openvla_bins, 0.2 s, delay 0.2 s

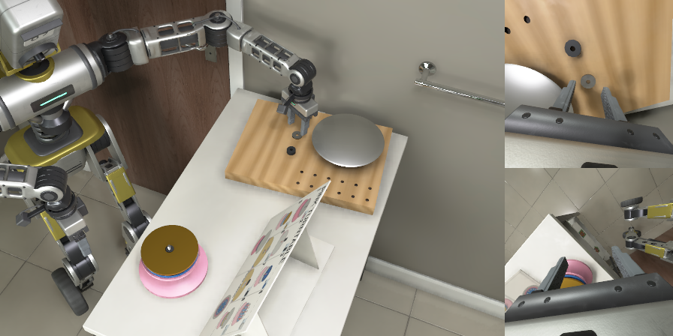R -417 166 1337, 2 64 77, -63 -59 51, 82. L 136 -128 1697, 0 63 77, -61 -61 50, 48. Base. Camera 1307, -1 -64 -77

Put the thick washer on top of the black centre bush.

128 128 128 128 128 128 190 128 134 135 128 128 128 112 128 128 128
